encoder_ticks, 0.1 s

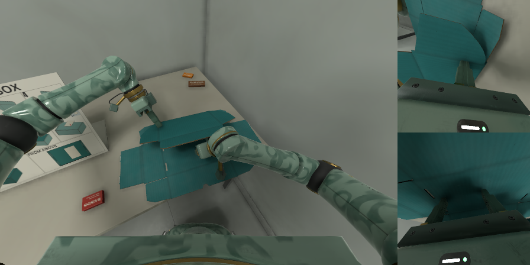R joints 51 24 -68 124 64 -118 96, 436 -35 18, 44 17 -88, -35 94 0, 80. L joints 79 39 -69 85 136 -108 9, 510 159 81, -27 -42 -87, 87 27 -41, 0. Torso joints 244. Base. Head 0 54. Camera 177 0 488, 58 0 -81, 0 -100 0
2629,2316,1275,3454,2776,705,3143,80,2948,2496,1258,3019,3597,819,2149,0,244,0,0,2048,2048,2668

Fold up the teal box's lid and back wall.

2626,2316,1276,3437,2765,740,3119,80,2936,2490,1260,3021,3593,833,2145,0,243,0,0,2048,2048,2668
